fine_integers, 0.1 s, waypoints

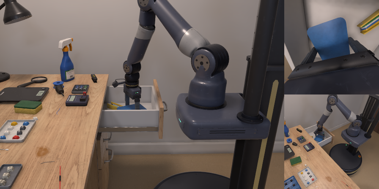R 354 -294 67, 0 -1 -100, 41 -91 1, 105. Camera 365 1053 683, -4 -93 -37, -100 4 1
35420,-29435,6735,30622,6612,7,10507

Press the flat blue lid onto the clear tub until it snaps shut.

35395,-29446,5556,30661,6622,20,9384
